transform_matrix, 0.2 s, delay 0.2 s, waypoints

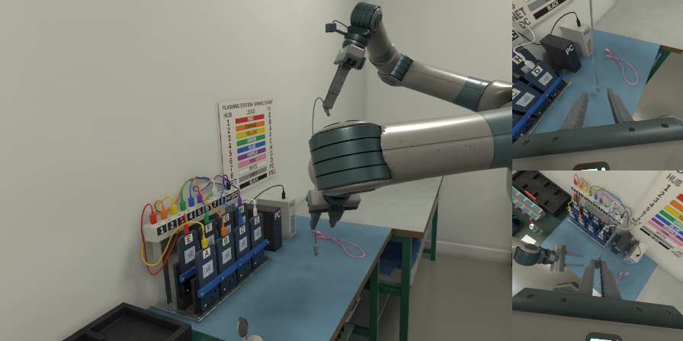R 589 2 514, 37 21 -91, 50 -87 0, 14. L 579 93 176, 41 -57 -71, -81 -59 0, 46. Base. Camera 223 1080 566, 49 -85 -21, -87 -49 -5
right matrix: 0.787 0.496 0.366 0.589 0.450 -0.868 0.209 0.002 0.422 0.000 -0.907 0.514; gripper: 0.014
left matrix: 0.417 -0.810 0.412 0.579 -0.572 -0.587 -0.573 0.093 0.706 0.003 -0.708 0.176; gripper: 0.046
base: 0.000 0.000 0.000

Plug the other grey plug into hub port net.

right gripper: 0.000
left matrix: 0.440 -0.789 0.429 0.579 -0.563 -0.615 -0.553 0.090 0.700 0.002 -0.714 0.172
